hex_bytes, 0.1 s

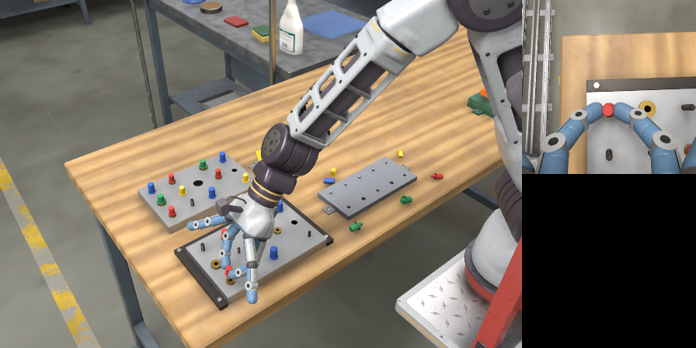R -82 681 588, -49 81 -32, -58 -3 81, 126, tips 18 -103 129, 18 104 128, -18 11 147, -18 -13 148. Camera 757, -1 62 78, 100 2 0

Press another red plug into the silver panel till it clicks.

8097FD800800800800000800800800800800800800800800800800800
